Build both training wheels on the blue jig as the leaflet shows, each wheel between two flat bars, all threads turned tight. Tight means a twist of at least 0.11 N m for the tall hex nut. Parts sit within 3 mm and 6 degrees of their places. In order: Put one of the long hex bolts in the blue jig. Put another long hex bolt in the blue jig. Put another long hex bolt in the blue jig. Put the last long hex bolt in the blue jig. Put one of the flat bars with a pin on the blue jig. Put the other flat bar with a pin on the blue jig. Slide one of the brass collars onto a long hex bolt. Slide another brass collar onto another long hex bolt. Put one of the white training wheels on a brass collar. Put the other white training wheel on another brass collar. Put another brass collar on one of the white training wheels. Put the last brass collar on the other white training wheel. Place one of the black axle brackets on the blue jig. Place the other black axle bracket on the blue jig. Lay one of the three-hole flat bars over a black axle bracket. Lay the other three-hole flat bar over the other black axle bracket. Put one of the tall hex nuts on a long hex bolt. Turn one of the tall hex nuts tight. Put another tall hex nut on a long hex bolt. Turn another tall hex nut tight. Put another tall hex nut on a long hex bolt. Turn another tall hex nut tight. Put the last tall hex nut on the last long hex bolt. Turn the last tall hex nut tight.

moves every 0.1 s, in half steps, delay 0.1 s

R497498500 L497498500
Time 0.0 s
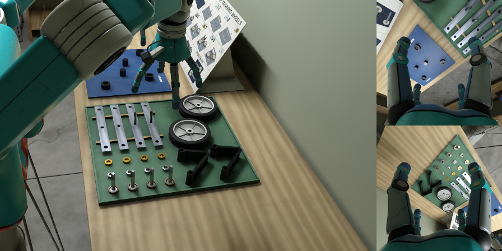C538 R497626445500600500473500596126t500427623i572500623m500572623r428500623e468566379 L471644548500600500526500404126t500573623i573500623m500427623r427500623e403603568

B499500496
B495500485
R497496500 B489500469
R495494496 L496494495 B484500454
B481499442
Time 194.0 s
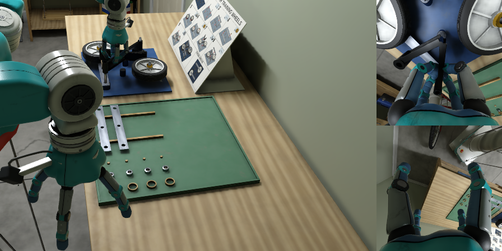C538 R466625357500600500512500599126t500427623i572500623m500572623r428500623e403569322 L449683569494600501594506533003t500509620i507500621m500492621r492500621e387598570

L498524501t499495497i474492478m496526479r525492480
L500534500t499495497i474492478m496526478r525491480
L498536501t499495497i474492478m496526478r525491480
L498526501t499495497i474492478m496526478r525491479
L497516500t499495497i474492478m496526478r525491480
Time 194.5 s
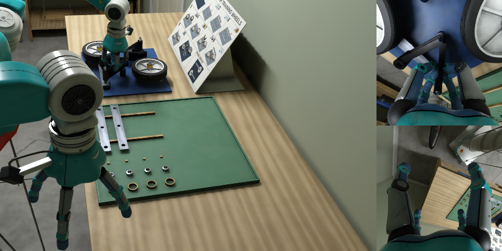C538 R466626357500600500512500599126t500427623i572500623m500572623r428500623e403569322 L449691569493600500594506533003t500509620i507500621m500492621r492500621e390599570

L497506500t499495497i474492478m496526478r525491480
Lt499495497i474492478m496526478r525491480
L500496500t499495497i474492478m496527477r525491479
Lt499495498i475492479m496526478r525491480
L500498500t499496498i479497484m498521484r521496485
Lt500499499i493498496m499508496r507497496
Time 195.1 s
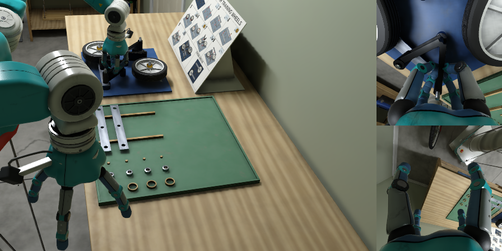C538 R466625357500600500512500599126t500427623i572500623m500572623r428500623e403569322 L449693569494600501594506533003t500509620i507500621m500492621r492500621e392599570

Lt500501500i501500500m500499500r499500500
Lt500502500i502500500m500498500r498500500
Lt500503500i503500500m500497500r496500500
Lt500504500i504500500m500496500r496500500
Lt500512501i514500501m500487501r486500501
Lt500511502m500485501
Lt500508502m500489501
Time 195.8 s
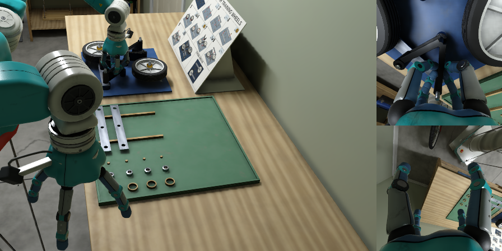C538 R466626357500600500512500599126t500427623i572500623m500572623r428500623e403569322 L449693569494600501594506533015t500515621i513500621m500487621r487500621e392600570

Lm500495501r495500501
Lt500502501i503500501
Lr499500501
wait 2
L498478501
L497460500
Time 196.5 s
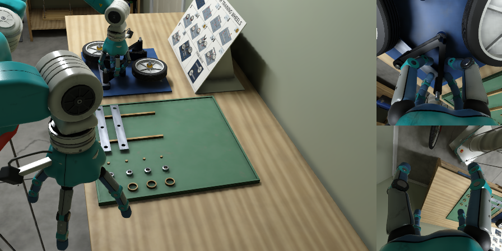C538 R466626357500600500512500599126t500427623i572500623m500572623r428500623e403569322 L449693568494600501594506533034t500524623i524500623m500476623r476500623e392600570

L499444496500502500500
L502438486500506500500t500504500i504500500m500496500r496500500
L507444462499514498500t500510500i510500500m500490500r490500500e483500500
L511456437499522498500
L515470419499530498500
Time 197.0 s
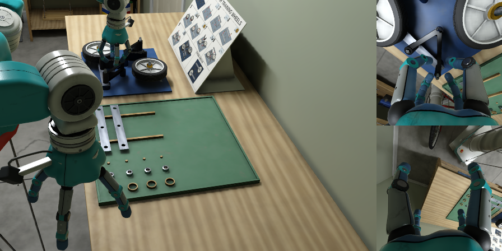C538 R466625357500600500512500599126t500427623i572500623m500572623r428500623e403569322 L450680565494600501596505528041t500527623i527500623m500473623r473500623e387598570

L517482410497534500500
L519490406496536498500
L517496405498536497500
L517498405498536497500
L518500404498534497500
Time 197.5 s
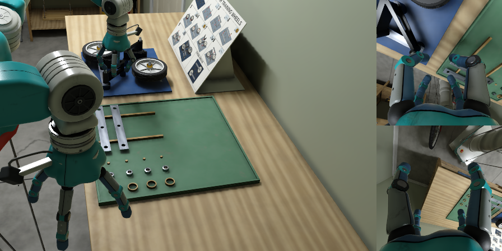C538 R466626357500600500512500599126t500427623i572500623m500572623r428500623e403568322 L454675541496600501600504497054t500534623i534500623m500466623r466500623e394599570

L518504404498534497500
L517508405499536498500
L517516410499534498500
L515524414499532498500
L513538428499528498500
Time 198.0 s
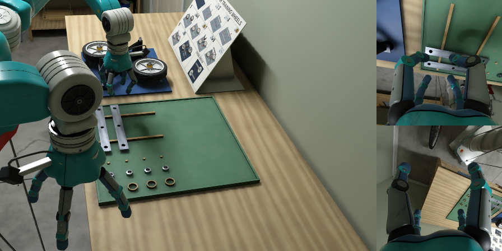C538 R466625357500600500512500599126t500427623i572500623m500572623r428500623e403568322 L459678516499600501594502466054t500534623i534500623m500466623r466500623e414605568

L509546446499522498500e560526477
L505546466499512498500
L501536484
L498522497499502498500
hold
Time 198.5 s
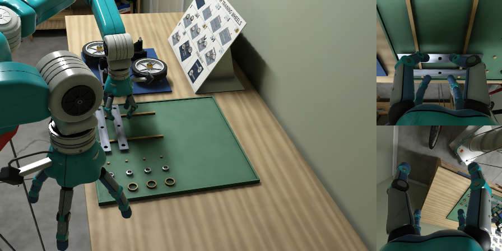C538 R466626357500600500512500599126t500427623i572500623m500572623r428500623e403569322 L462689503500600501587501451054t500534623i534500623m500466623r466500623e428612562

hold
hold
hold
hold
hold
L499510498
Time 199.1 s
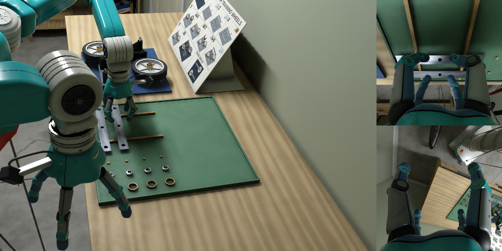C538 R466625357500600500512500599126t500427623i572500623m500572623r428500623e403569322 L462690503500600500587500450054t500534623i534500623m500466623r466500623e428613562

L499524498
L499534498
L497534500500498500500
L497528500
L498522501
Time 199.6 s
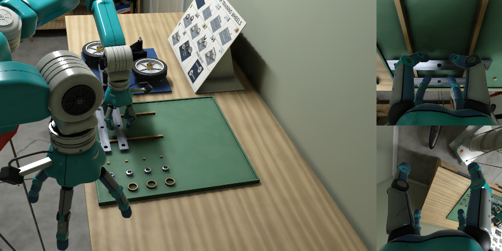C538 R466626357500600500512500599126t500427623i572500623m500572623r428500623e403569322 L461698502500600500587500451054t500534623i534500623m500466623r466500623e430616562

L500516500
L500514500
hold
hold
L498500501
hold
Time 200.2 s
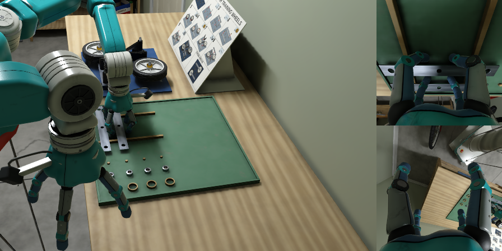C538 R466626357500600500512500599126t500427623i572500623m500572623r428500623e403569322 L462701502500600500587500451054t500534623i534500623m500466623r466500623e432618561

hold
L498496501
L498492501t500496500i496500500m500504500r504500500
Lt500495500i495500500r505500500
Lt500495500m500504500
Lt500495500i495500500m500504500r505500500
Lt500496500i495500500m500504500r505500500
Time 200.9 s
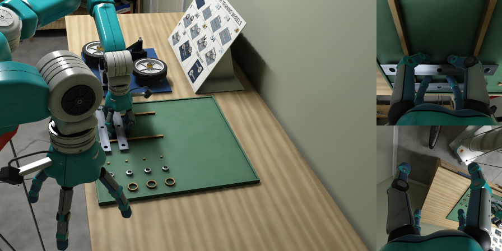C538 R466626357500600500512500599126t500427623i572500623m500572623r428500623e403569322 L462701502500600500587500451046t500529623i530500623m500469623r470500623e431618561

Lm500504500r504500500
Lt500497498i494500498m500505498r506500498
Lt500491496i486500494m500514494r515500494
Lt500488495i483500492m500517493r518500492
Lt500487494i482500491m500518492r519500491
Lt500486494i480500490m500520491r521500490
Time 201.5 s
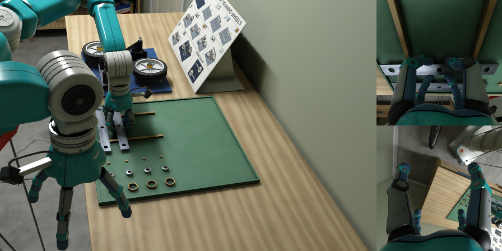C538 R466626357500600500512500599126t500427623i572500623m500572623r428500623e403569322 L462701503500600500587500451036t500524622i524500622m500475621r475500622e431618561

Li481500491m500519492r520500491
hold
L497494500
L497484500
L500470500t500488494i482500492m500518492r519500491
L500454500
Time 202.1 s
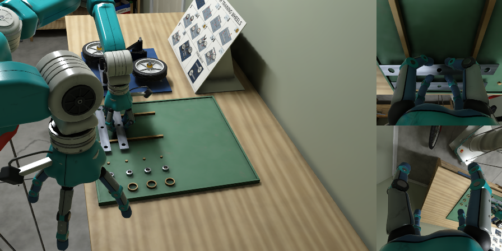C538 R466626357500600500512500599126t500427623i572500623m500572623r428500623e403569322 L461700502500600500587500451034t500523622i523500621m500476621r476500622e431617561

L500440500
L499434506
L500434513t500487494i481500491m500520491r521500490
L503440540
L507450567t500486494i480501491
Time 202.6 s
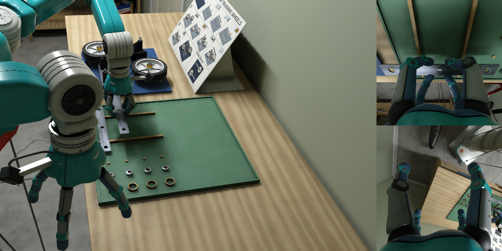C538 R466626357500600500512500599126t500427623i572500623m500572623r428500623e403569322 L462686504500600500587500451034t500523621i523500621m500476621r476500622e426611563

L509464588
L510476600
L511484604
L511486604
L511490604t500487494i481501491m500519491r520501490
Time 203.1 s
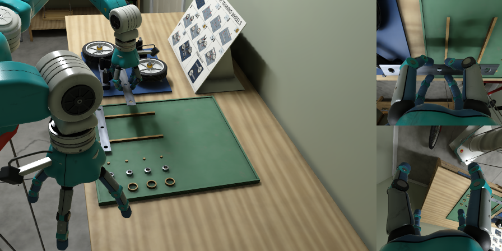C538 R466625357500600500512500599126t500427623i572500623m500572623r428500623e403569322 L465677527500600500587500451034t500523621i523500621m500476621r476500622e409604569

L512492603
L512496606t500488495i482501492m500518492r520501491
L512496606
L511496604
L511496604
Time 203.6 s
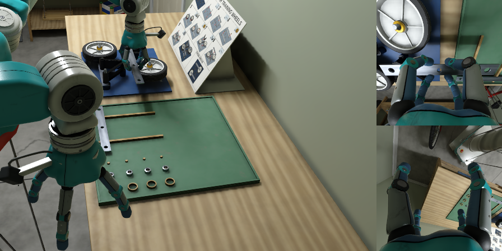C538 R466626357500600500512500599126t500427623i572500623m500572623r428500623e403569322 L468676555500600500587500451034t500523622i523500621m500476621r476500622e400601570

L511496604
L512498603i482501492r519501491
L511498604
L511498602i483501493r519501492
L508504591i483501493r518501492
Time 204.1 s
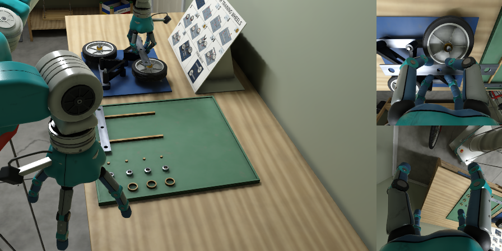C538 R466625357500600500512500599126t500427623i572500623m500572623r428500623e403569322 L472676583500600500587500451034t500524622i523500621m500476621r476500622e403603570

L507512572i483501493m500517493r518501492
L504522545503500500500i482501492r518501492
L501526522i482501492r518501492
L499516506t500488495i483501492r518501492
Li483502492r518501492
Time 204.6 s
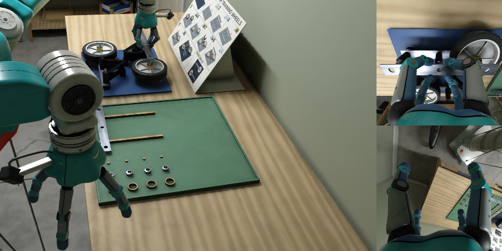C538 R466626357500600500512500599126t500427623i572500623m500572623r428500623e403569322 L474681599500600500587500451034t500524622i523500622m500476621r476500622e410608570

Li483502493r518502492
Li483502493r518502492
Li483502493r518502492
Li483502492r518502492
Lt500489495i483502492m500516493r517502492
Li483502492r517502492
Li484502492r517502492
Lt500488495i483502493m500517493r518502492
Li483502493r518502492
L499504498500502500500i483502493r518502492
L497512500i483502492r518502492
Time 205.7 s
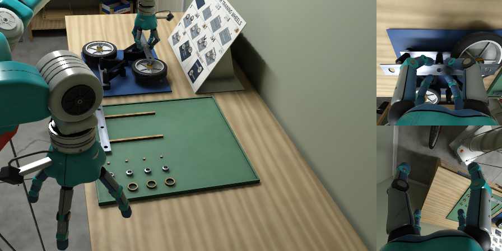C538 R466626357500600500512500599126t500427623i572500623m500572623r428500623e403569322 L474682599500600501587500451035t500524622i523500622m500476621r476500622e410609570

L497514500i483502492r518502492
L497510500i483502492r517502492
L497508500t500489495i483502492r517502492
L498508501i484502492m500516493r517502492
L500510500i484502492r517502492
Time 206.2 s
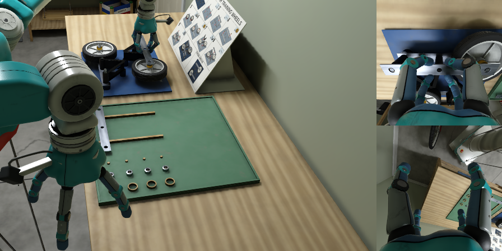C538 R466626357500600500512500599126t500427623i572500623m500572623r428500623e403569322 L473685599500600501587500450035t500524622i523500622m500476621r476500622e411610570

L500508500t500488495i483502493m500517493r518502492
L499504498i483502493r518502492
Li483502493r518502492
Li483503492r518503492
Li483503492r518503492
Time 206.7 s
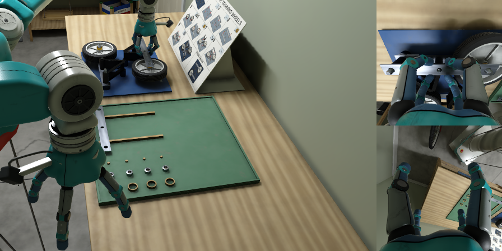C538 R466625357500600500512500599126t500427623i572500623m500572623r428500623e403569322 L473688599500600501587500450035t500524622i524500622m500475622r476500622e411610570

Lt500491497i487502495m500513495r514502495
Lt500497499i495501499m500505499r505501499
Lt500501500i501500500m500499500r499500500
L498498501t500502500i502500500m500498500r498500500
Lt500503500i503500500m500497500r497500500
Lt500504500i503500500m500497500r497500500
Li503500500m500497500
hold
Lt500502500i503500500m500498500r498500500
Lt500502500i503500500r497500500
Lt500502501i503500501m500498501
Lt500502501m500498501
Li502500501r498500501
Li501500500
Lm500499500
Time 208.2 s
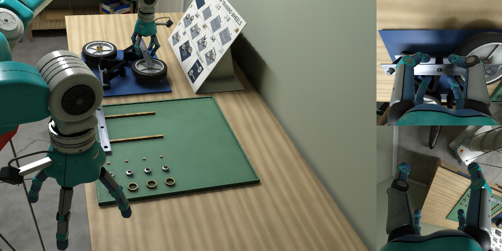C538 R466626357500600500512500599126t500427623i572500623m500572623r428500623e403569322 L473688599500600501587500450051t500532623i532500623m500468623r467500623e411610570

L499494498
L499478498
L498460497t500502500i501500500m500499500r499500500
L493450478m500499500
L488450454i501500500
L482460426i501500500m500499500
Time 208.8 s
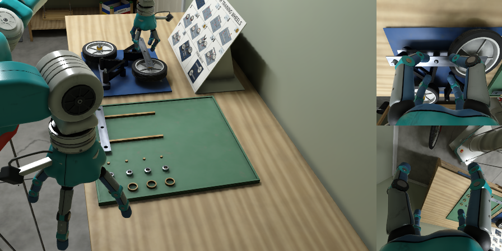C538 R466626357500600500512500599126t500427623i572500623m500572623r428500623e403569322 L473680595500600501587500450054t500534623i533500623m500467623r466500623e409608570

L476474408
L475486399
L475492399499500498500
L476496398
L476498398
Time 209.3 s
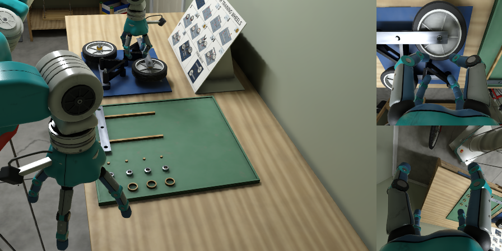C538 R466626357500600500512500599126t500427623i572500623m500572623r428500623e403569322 L467675571501600501587500450055t500534623i534500623m500466623r466500623e398600570

L475498396
L473498398
L475498399
L476498398
L475500396
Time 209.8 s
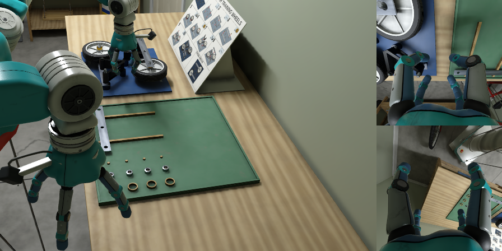C538 R466625357500600500512500599126t500427623i572500623m500572623r428500623e403569322 L460675543501600501587500450055t500534623i534500623m500466623r466500623e396598569

L476500398
L476504398
L475508399
L475516404
L479524408e576536488
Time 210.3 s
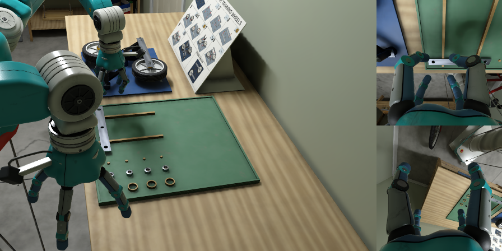C538 R466625357500600500512500599126t500427623i572500623m500572623r428500623e403569322 L453677516501600501586500450055t500534623i534500623m500466623r466500623e407603569

L485538424
L490546440
L490548463
L491540484498500501500
L495522496
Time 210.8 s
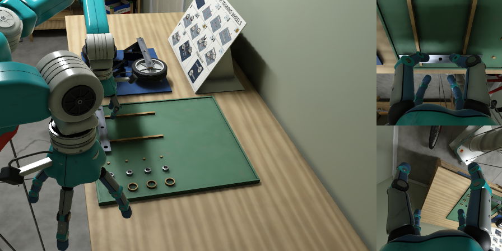C538 R466626357500600500512500599126t500427623i572500623m500572623r428500623e403569322 L450688500500600501586500450055t500534623i534500623m500466623r466500623e425614565

hold
hold
hold
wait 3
L497510500
L496524498500498500500
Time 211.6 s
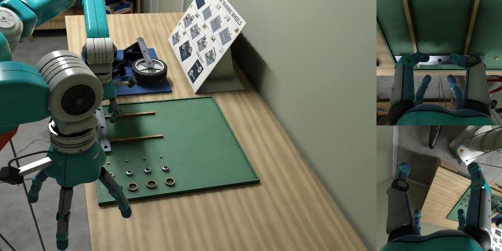C538 R466626357500600500512500599126t500427623i572500623m500572623r428500623e403569322 L450690499500600500586500450055t500534623i534500623m500466623r466500623e426616564

L496534498
L497534500
L498528501499500498500
L497520500
L497516500
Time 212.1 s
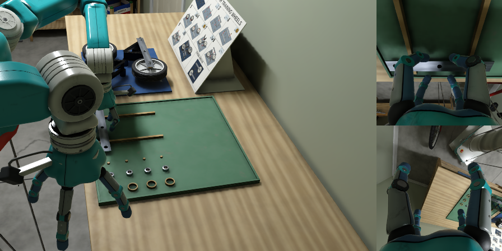C538 R466626357500600500512500599126t500427623i572500623m500572623r428500623e403569322 L450699499500600500587500451055t500534623i534500623m500466623r466500623e428621564

L498512501
L498506501
hold
L500500500
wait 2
L500496500
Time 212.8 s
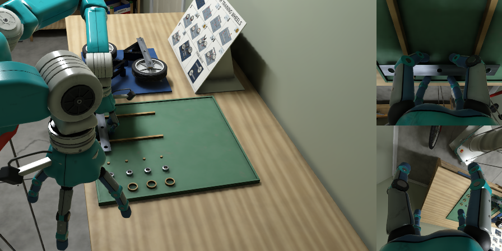C538 R466625357500600500512500599126t500427623i572500623m500572623r428500623e403569322 L449702499500600500587500450055t500534623i534500623m500466623r466500623e428622564

L500494500t500496500i496500500m500504500r504500500
L498494501t500495500i495500500m500505500r505500500
L498494501t500495500r505500500
Lt500495500i495500500m500505500r505500500
Lt500496500i495500500m500505500r505500500
Lt500495499i493500498m500507498r507500498
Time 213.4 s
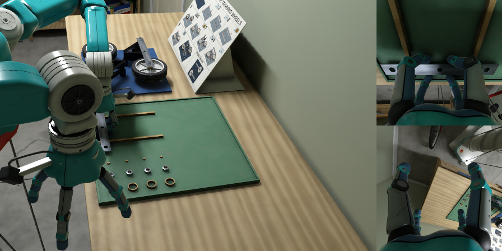C538 R466625357500600500512500599126t500427623i572500623m500572623r428500623e403569322 L449701499500600500587500450044t500529623i529500623m500471623r471500623e428622564

Lt500490496i485500494m500515494r516500494
Lt500485493i479500490m500522490r522500489
Lt500489495i484500493m500516493r517500493
Lt500489495i483500493m500516493r517500493
Lm500516493
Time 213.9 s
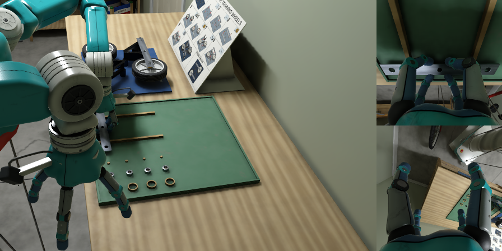C538 R466626357500600500512500599126t500427623i572500623m500572623r428500623e403569322 L449701499500600500587500451035t500524622i524500622m500476622r476500622e428622564

Lt500489495m500517493
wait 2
L497484500
L499468498
L500450500
L501436502
L504428509
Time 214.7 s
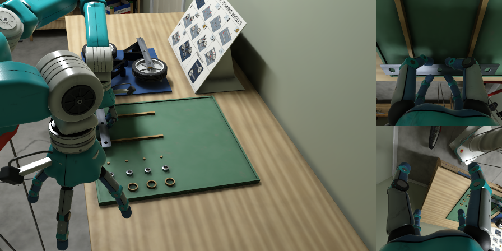C538 R466626357500600500512500599126t500427623i572500623m500572623r428500623e403569322 L449695499500600500587500451035t500524622i524500622m500476622r476500622e427619564

L504428522
L497438552
L487452582
L476468598
L472478603
